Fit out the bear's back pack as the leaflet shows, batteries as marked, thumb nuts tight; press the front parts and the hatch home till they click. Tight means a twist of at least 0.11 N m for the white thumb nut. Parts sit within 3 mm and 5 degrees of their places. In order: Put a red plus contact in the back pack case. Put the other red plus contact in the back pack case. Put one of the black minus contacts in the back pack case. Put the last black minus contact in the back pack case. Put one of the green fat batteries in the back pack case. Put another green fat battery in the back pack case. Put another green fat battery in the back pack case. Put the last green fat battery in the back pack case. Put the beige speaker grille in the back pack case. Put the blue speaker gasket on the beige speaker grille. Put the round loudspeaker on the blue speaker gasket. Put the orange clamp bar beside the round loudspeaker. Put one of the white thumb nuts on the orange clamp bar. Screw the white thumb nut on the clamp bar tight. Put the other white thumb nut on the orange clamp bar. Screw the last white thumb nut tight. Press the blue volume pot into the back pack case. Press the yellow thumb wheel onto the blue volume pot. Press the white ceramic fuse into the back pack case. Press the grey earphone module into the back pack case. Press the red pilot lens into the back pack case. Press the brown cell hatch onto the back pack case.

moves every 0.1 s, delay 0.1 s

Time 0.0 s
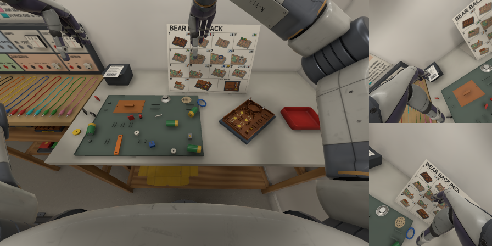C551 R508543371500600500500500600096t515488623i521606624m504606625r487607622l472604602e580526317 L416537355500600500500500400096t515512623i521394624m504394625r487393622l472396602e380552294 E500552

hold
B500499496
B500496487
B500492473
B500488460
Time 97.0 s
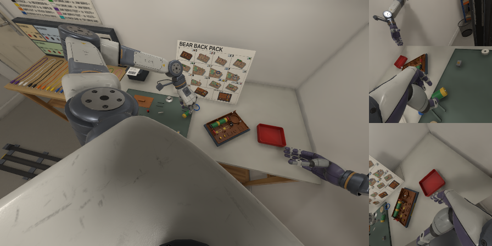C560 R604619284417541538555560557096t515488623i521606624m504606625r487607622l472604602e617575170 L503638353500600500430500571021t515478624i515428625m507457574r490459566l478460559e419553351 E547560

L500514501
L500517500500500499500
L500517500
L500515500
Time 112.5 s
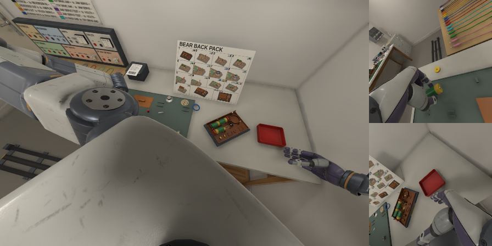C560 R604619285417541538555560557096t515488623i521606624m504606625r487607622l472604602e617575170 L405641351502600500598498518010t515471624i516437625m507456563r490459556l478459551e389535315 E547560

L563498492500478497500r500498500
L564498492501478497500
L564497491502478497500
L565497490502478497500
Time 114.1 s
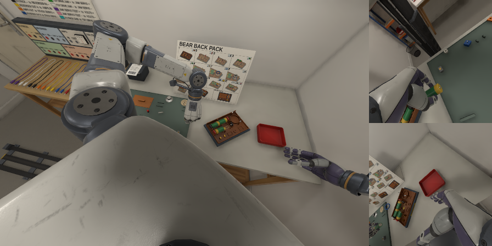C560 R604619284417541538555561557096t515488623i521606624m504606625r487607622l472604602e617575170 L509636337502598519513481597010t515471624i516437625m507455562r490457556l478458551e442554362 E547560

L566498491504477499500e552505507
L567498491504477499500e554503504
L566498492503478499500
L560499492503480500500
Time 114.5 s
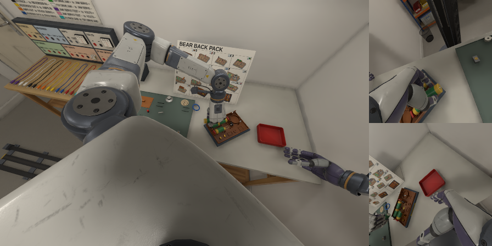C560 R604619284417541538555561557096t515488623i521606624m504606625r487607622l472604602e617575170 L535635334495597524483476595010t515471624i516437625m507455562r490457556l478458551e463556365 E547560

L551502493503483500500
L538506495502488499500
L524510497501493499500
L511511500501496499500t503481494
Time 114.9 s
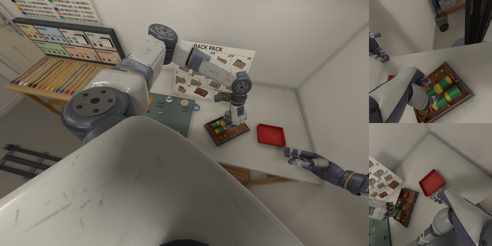C560 R604620285417541538555561557096t515488623i521606624m504606625r487607622l472604602e617575170 L556636331488596524461473588010t515471624i516437625m507455562r490457556l478458551e481558363 E547560

L503509501
hold
hold
L500500500
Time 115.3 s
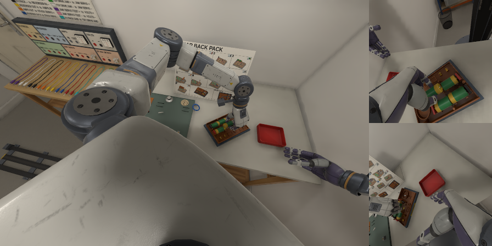C560 R604619284417541538555560557096t515488623i521606624m504606625r487607622l472604602e617575170 L559639331488596525458472586010t516471624i516437625m507455562r490457556l478458551e484559362 E547560

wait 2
L500501500500499500500
L500503500500499499500
L500504500
L500505500501500499500
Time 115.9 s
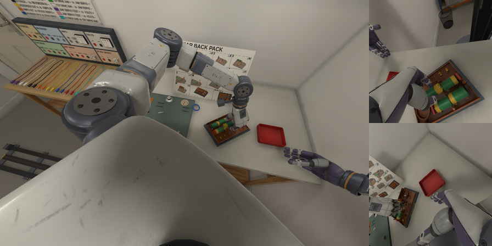C560 R604619284417541538555560557096t515488623i521606624m504606625r487607622l472604602e617575170 L559640331488596525457473586010t516471624i516437625m507455562r490457556l478458551e483560362 E547560

L500506500
L500506499
L500506500
L500506500
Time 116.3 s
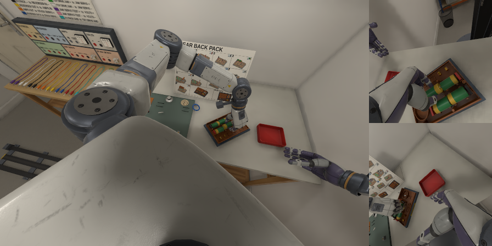C560 R604619284417541538555560557096t515488623i521606624m504606625r487607622l472604602e617575170 L559642331489596526457472586010t516471624i516437625m507455562r490457556l478458551e483561362 E547560

L500506500
L500505500
L500505500
L500504500
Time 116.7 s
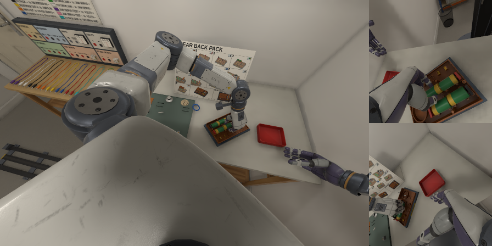C560 R604619284417541538555560557096t515488623i521606624m504606625r487607622l472604602e617575170 L559645331489596526457472586010t516471624i516437625m507455562r490457556l478458551e484562362 E547560

hold
hold
hold
Lt502489497i501510497
Lt500499500i500501500
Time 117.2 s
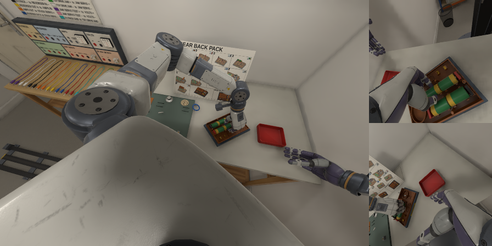C560 R604619284417541538555560557096t515488623i521606624m504606625r487607622l472604602e617575170 L559646331489596526457472586010t516471624i516437625m507455562r490457556l478458551e484563362 E547560

Lt500502500i500498500
Lt500502500i500498500
hold
hold
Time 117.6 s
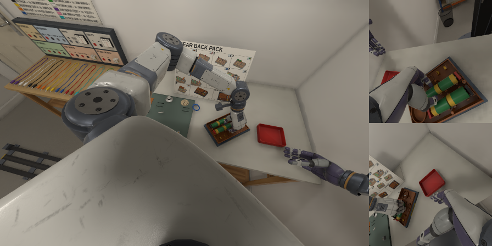C560 R604619284417541538555560557096t515488623i521606624m504606625r487607622l472604602e617575170 L559646331489596526457472586014t516474624i516435625m507455562r490457556l478458551e484563362 E547560

hold
Li500499500m500501503r500501502l500501501
L500498500t499501500i499498500m500501506r500502506l501503503
L500495499m500500507r500501504l501502505
L501490498m500500506r500503504
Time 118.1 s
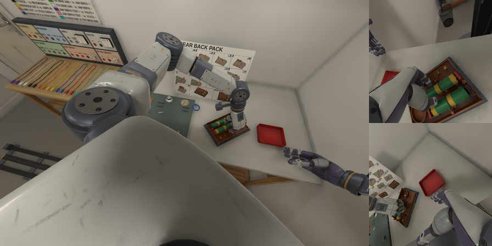C560 R604619284417541538555560557096t515488623i521606624m504606625r487607622l472604602e617575170 L559646331489596526457472586014t516474624i516433625m507456566r490458559l478460552e484563362 E547560

L501485497m500500505r500502504l500500502
L501481498m500501504l500500503
L501481499m499500502
L500485500m499500501r500500502
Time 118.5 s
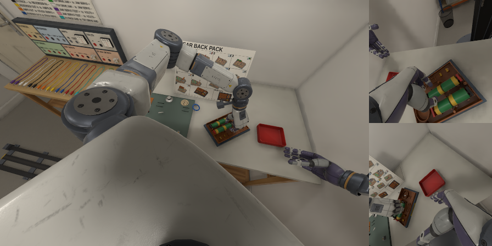C560 R604619284417541538555560557096t515488623i521606624m504606625r487607622l472604602e617575170 L559640330489596526457472586015t515474624i515432625m507456573r490460564l478461557e483560362 E547560

L500492500m500500501r500499501l500500502
L500498500
hold
hold
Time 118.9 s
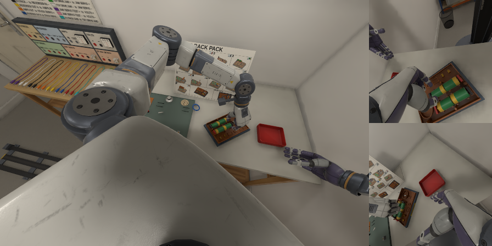C560 R604619284417541538555560557096t515488623i521606624m504606625r487607622l472604602e617575170 L559636330489596526457472586015t515475624i515432625m506457574r490460566l478461560e483558363 E547560

Ll501500500
Li500499500
Lt499504501i499495501
Lt500514502i499484502
Lt500527501i500472500
Lt500531498i500471497
Lt500523497i501480497
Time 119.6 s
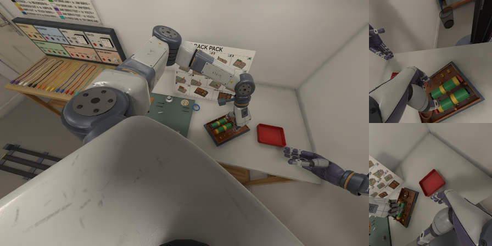C560 R604619284417541538555560557096t515488623i521606624m504606625r487607622l472604602e617575170 L559636330489596526457472586039t515489626i515414627m506457574r490459566l479461559e483558363 E547560

hold
hold
hold
L500493500t500496501i499504501
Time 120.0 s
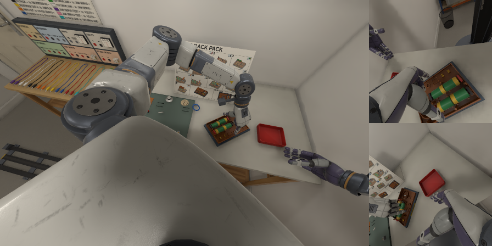C560 R604619284417541538555560557096t515488623i521606624m504606625r487607622l472604602e617575170 L559636330489596526457472586071t515512623i515396624m506457574r490459566l479461559e483558363 E547560

L498486502499498500500t500489501i499512501
L489485509498494499500t500486501i500512501e481489505
L477489519497489499500t500488498i500509498
L465498529496483498500t500490492i500509489
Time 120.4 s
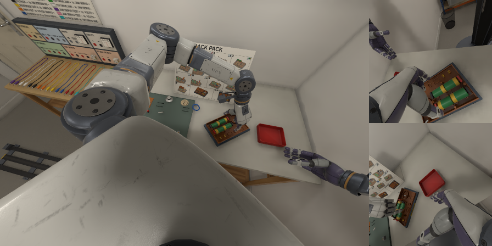C560 R604619285417541538555561557096t515488623i521606624m504606625r487607622l472604602e617575170 L557632331488596524453473584054t515501624i515408626m506457574r490459566l479461559e480556364 E547560

L457506536495478497500t500492490
L452512540495475496500t500497494
L450513541495475495500t500497494i500501495
L449513541496474495500t500496498i501503499m500500499
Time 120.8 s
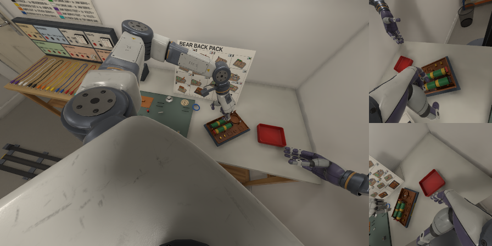C560 R604619284417541538555560557096t515488623i521606624m504606625r487607622l472604602e618575170 L541633344487598514430481569038t515490615i515417615m506457574r490459566l479461559e456555364 E547560

L449513541496474495500t500498497i500501498m499500500
L450513541497474495500t500500498
L450513541497475494500m500500501
L454512537498477494500
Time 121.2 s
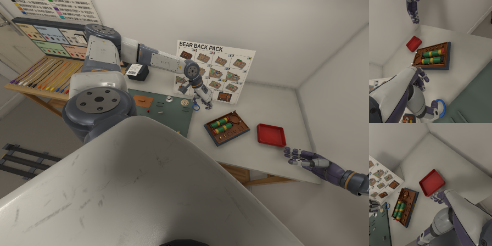C560 R604619284417541538555560557096t515488623i521606624m504606625r487607622l472604602e617575170 L521639361491600504409490539034t515487612i515419613m506457574r490459566l479461559e431555358 E547560

L460510532499480495500
L470508525500484496500
L478506518500488497500
L487504511500493499500
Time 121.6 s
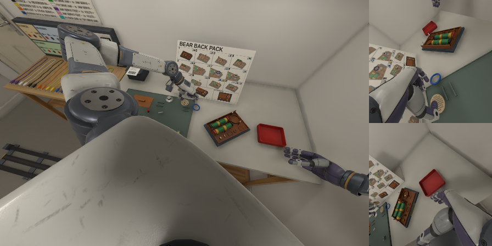C560 R604619284417541538556560557096t515488623i521606624m504606625r487607622l472604602e618575170 L504643374498600500401498511035t515488611i515419612m506457575r490459566l479461559e418552351 E547560

L492502506500496500500
hold
hold
L500500500
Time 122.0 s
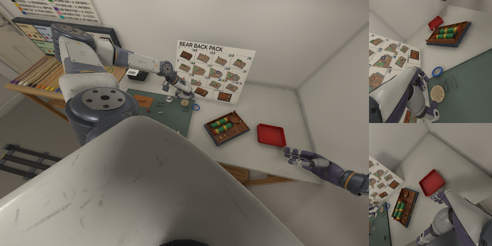C560 R604619284417541538555560557096t515488623i521606624m504606625r487607622l472604602e617575170 L500644377499600500400499504035t515488611i515419612m506457575r490459566l479461559e416552349 E547560

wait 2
L500503500
L500507501
L500511501
L501514501500500499500
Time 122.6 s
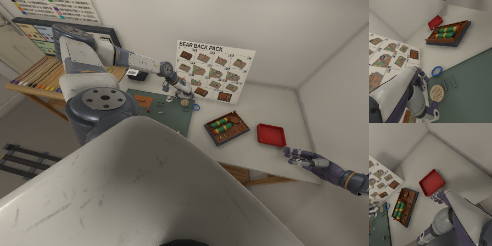C560 R604619285417541538555560557096t515488623i521606624m504606625r487607622l472604602e617575170 L500645378499600500400499504035t515488611i515419612m506457575r490459566l479461559e416552349 E547560

L501516500
L500517500
L500514500
L500510500
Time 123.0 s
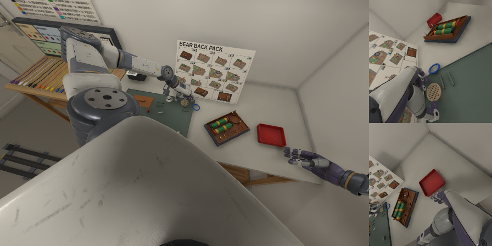C560 R604619284417541538555560557096t515488623i521606624m504606625r487607622l472604602e617575170 L500651378500600500400500504035t515488611i515419612m506457575r490459566l479461559e419554351 E547560

L500506500
L499505500
hold
L500505500
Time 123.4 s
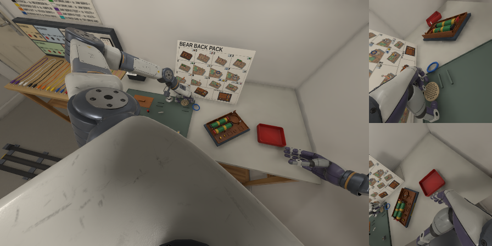C559 R604619285417541538555560557096t515488623i521606624m504606625r487607622l472604602e618575171 L500654378500600500400500504035t515488611i515419612m506457575r490459566l479461559e420555352 E547560

hold
Lt500499501
hold
L500501500
L500494500
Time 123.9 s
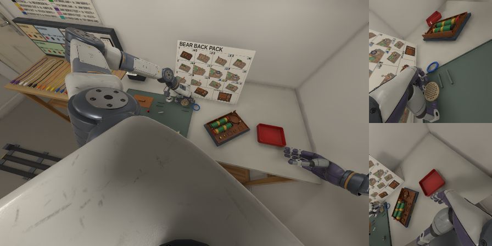C559 R604619285417541538555560557096t515488623i521606624m504606625r487607622l472604602e618575171 L500654378500600500400500504035t515488611i515419612m506457575r490459566l479461559e420555352 E547560

L500487500
L500481500
L499481499
L500481499
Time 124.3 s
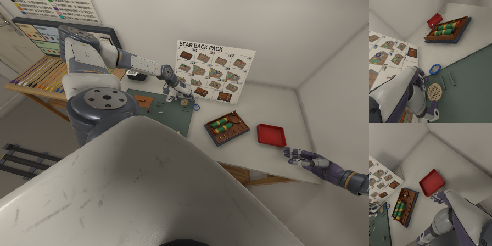C560 R604619284417541538555561557096t515488623i521606624m504606625r487607622l472604602e617575170 L500648378500600500400500504034t515487611i515419612m506457575r490459566l479461559e418553350 E547560

L500486500t500501500
hold
hold
L500500500
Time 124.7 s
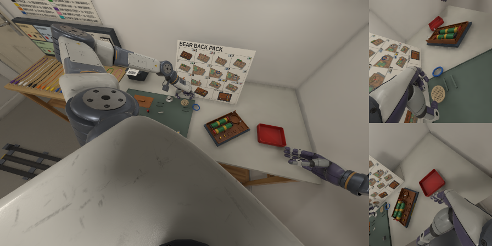C560 R604619284417541538555560557096t515488623i521606624m504606625r487607622l472604602e617575170 L500644378500600500400500504035t515488611i515419612m506457575r490459566l479461559e416552349 E547560

hold
Lt500499499
L500503500t500496499i501504499m500500499l500500499
L500507500t500498498i500501498l500501500
L500512500t500496500i500504499m500500499l500500499
L500515500t500492499i501508499m500500497r500500497l500500498
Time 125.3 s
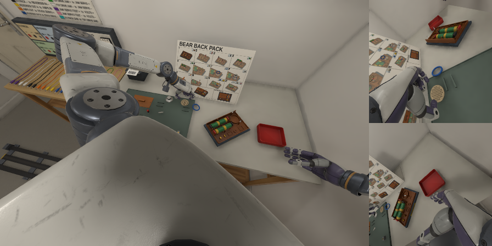C560 R604619284417541538555560557096t515488623i521606624m504606625r487607622l472604602e617575170 L500645378500600500400500504032t515485610i515421611m506457574r490459566l479461559e416552349 E547560

L500516500t500501499i500499499m500500501r500500501l500500501e508502506
L500517501e508502505
L501514501m500500502r500500502
L500512499
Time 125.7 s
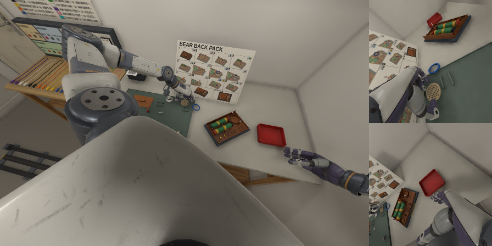C560 R604619284417541538555560557096t515488623i521606624m504606625r487607622l472604602e617575170 L500652378500600500400500504031t515485609i515421610m506457574r490460566l479461560e419553351 E547560

L500507500
L500504500
hold
hold
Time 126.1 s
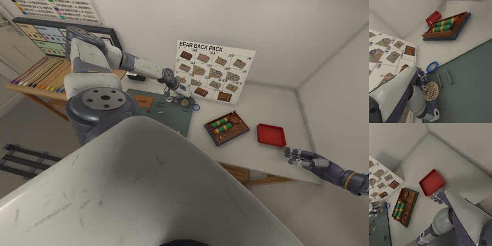C560 R604619285417541538555560557096t515488623i521606624m504606625r487607622l472604602e618575171 L501654378500600500400500504032t515486609i515420609m506457574r490460566l478461560e421555352 E547560

Lt500501500
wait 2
L499503500t501495498i501505498
L499504500
hold
L500503500t500499500i500501500
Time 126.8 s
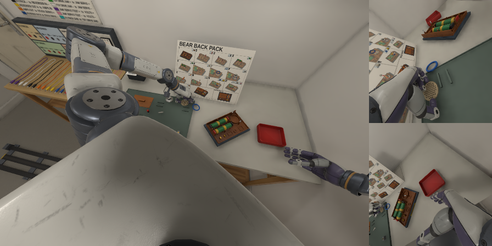C560 R604619285417541538555560557096t515488623i521606624m504606625r487607622l472604602e618575170 L500655378500600500400500504028t516483607i516424607m506457574r490460566l478461560e421555352 E547560

Lt500497500i500504500m500500499r500500499l500500499
Lt500496499i500505499m500500497r500500497l501500497
hold
Lm500500497r500500497l501500497
Li501505499m500500497r500500497
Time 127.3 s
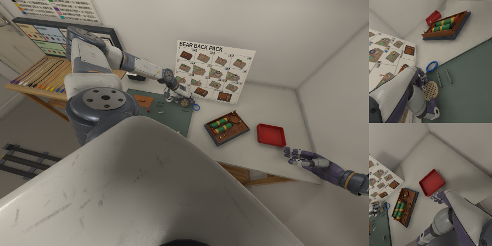C560 R604619285417541538555560557096t515488623i521606624m504606625r487607622l472604602e618575170 L500655378500600500400500504027t516482607i516424607m506457572r490460564l479461558e421555352 E547560

hold
Lm500500497r500499498l500499499
hold
hold
L500496500
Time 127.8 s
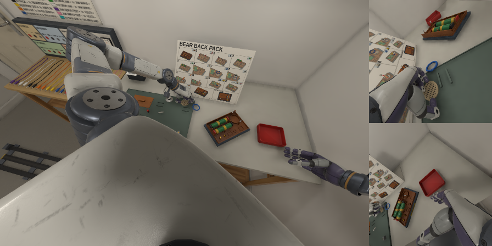C560 R604619285417541538555560557096t515488623i521606624m504606625r487607622l472604602e618575170 L500655378500600500400500504027t516482607i516424607m506457567r490459561l479460555e421555352 E547560

L502489499499501501500
L511482495499503501500
L523479490499505501500t500496499i501506499m500499499r499499498l500499498
L537482483498508502500
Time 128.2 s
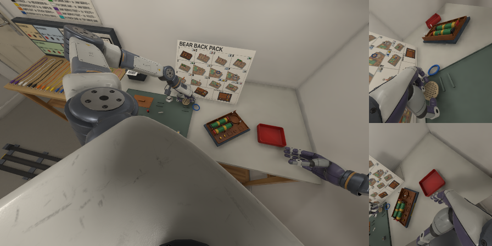C560 R604619284417541538555560557096t515488623i521606624m504606625r487607622l472604602e618575170 L503650376499600499400499507027t516482607i516424608m506457567r490459560l479460555e420554352 E547560

L549487478496510502500t500494499i501508498m500499498r500499498l500499498
L555490476496511503500m500500497r500499498l500499498
L557491476496512503500
L558491474497512503500
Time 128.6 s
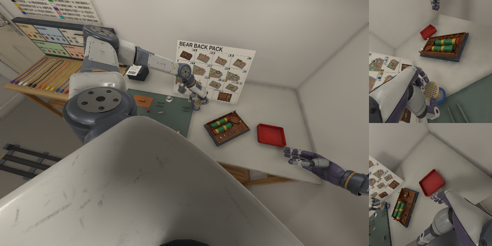C560 R604619284417541538555561557096t515488623i521606624m504606625r487607622l472604602e617575170 L523644367495600495402497521027t516482607i517424608m506456564r490457557l478459552e431556357 E547560

L559490473497513503500
L558490474497512504500e561501512
L559490474497512504500m500499499r500499499l500500499e564501508
L558491474497512504500
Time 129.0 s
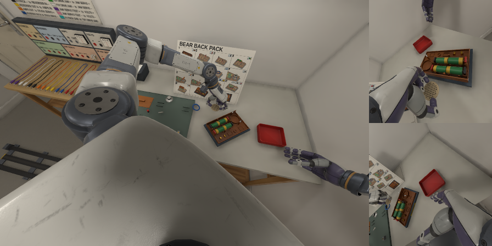C560 R604619284417541538555560557096t515488623i521606624m504606625r487607622l472604602e618575170 L547640357489599492408493538027t516482607i517424608m506456564r490457557l478458552e454558364 E547560

L556493474497512503500
L550499476498511503500
L541508481499508502500
L525516488499505501500
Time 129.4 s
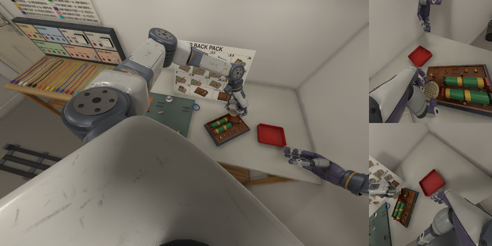C560 R604619285417541538555561557096t515488623i521606624m504606625r487607622l472604602e617574170 L568639347482598491416490553028t516482607i517424608m506455563r490457556l478458551e479560363 E547560

L511519495
L501516500500501500500
L500510501
hold
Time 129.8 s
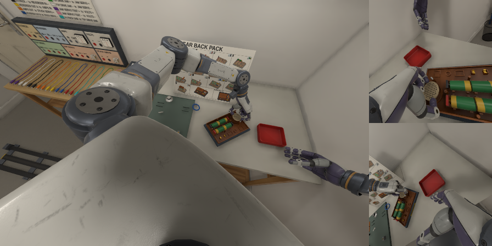C560 R604619284417541538555560557096t515488623i521606624m504606625r487607622l472604602e618574170 L573645345481598490418490556028t516482607i517424608m506455563r490457556l478458551e488565360 E547560

hold
L500500500
hold
hold
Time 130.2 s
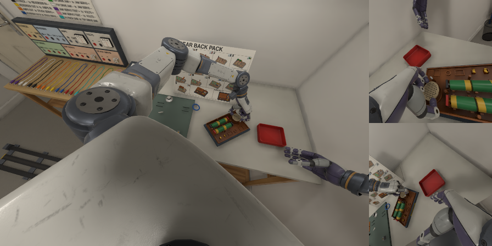C560 R604619285417541538555560557096t515488623i521606624m504606625r487607622l472604602e617574170 L573646345481598491418490556028t516482607i517424608m506455563r490457556l478458551e489566360 E547560

L499500501497500501500
L498501501492499502500
L498502501491499501500
L499504501
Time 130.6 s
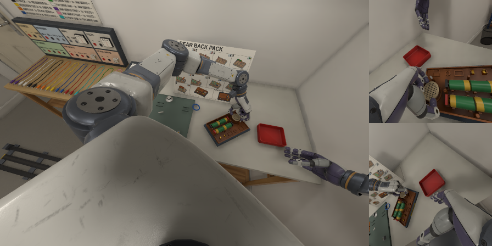C560 R604619285417541538555560557096t515488623i521606624m504606625r487607622l472604602e617574170 L572646345480597484417492556028t516482607i517424608m506455563r490457556l478458551e489567360 E547560

L500506500498500500500
L500505500
L501503500500500501500
hold
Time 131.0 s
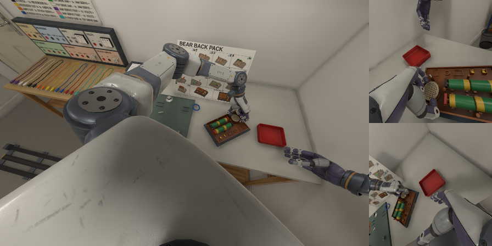C560 R604619284417541538555560557096t515488623i521606624m504606625r487607622l472604602e617574170 L572648345480596481417494556028t516482607i517424608m506455563r490457556l478458551e489570359 E547560

L501501500
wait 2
Lt500494499i501507498
Lt500497499i500503499
Lt500501500i500499500
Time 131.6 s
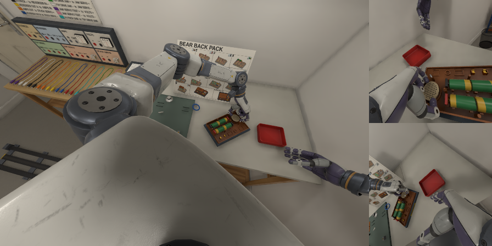C560 R604619284417541538555560557096t515488623i521606624m504606625r487607622l472604602e617574170 L573648345479596481417493556028t517482607i517424608m506455563r490457556l478458551e490570358 E547560

Lt500502501i500498500
Lt499502501
hold
hold
L500500501t499501500
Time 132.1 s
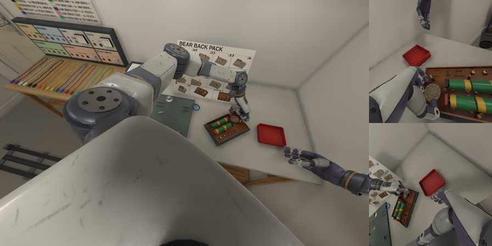C560 R604619285417541538555560557096t515488623i521606624m504606625r487607622l472604602e617574170 L573648345479596481417493556030t516484608i516422608m506455563r490457556l478458551e490569358 E547560

hold
L500497501t500502500
L501493502
L502485502t500501500m500501503r500501502l500501501
L502477501t500499500m500501506r500502506l501503503
L502474501m500500506r500501504l501502505
